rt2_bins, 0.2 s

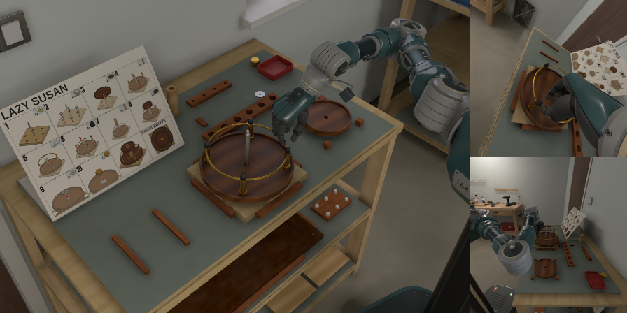R 313 -381 160, 1 0 -100, 100 0 1, 5, tips 15 32 124, 16 62 126, 6 44 75, -10 41 66, -22 40 59. Base. Camera 883 426 1066, -33 -63 -70, -89 46 0

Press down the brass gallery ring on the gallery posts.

0 128 128 137 128 128 128 239 128 128 128 128 128 128 128 128 128 128 128 128 128 128 128 128 128 128
